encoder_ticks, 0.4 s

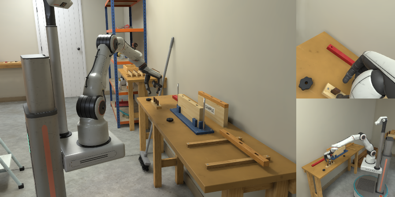R joints -43 29 81 -57 65 60, 638 401 97, 0 0 -100, 96 -27 0, 20, tips 22 36 176, 22 93 178, 9 62 106, -14 57 94, -31 56 85. Torso joints 383. Base. Camera -263 -1185 511, 46 85 -25, 88 -48 -2
1556,2382,2965,1403,2791,2728,20,22,36,176,22,93,178,9,62,106,-14,57,94,-31,56,85,383,0,0,2048

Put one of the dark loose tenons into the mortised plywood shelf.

1557,2390,2972,1403,2775,2744,14,21,43,176,22,89,178,8,62,105,-14,56,94,-30,56,85,383,0,0,2048
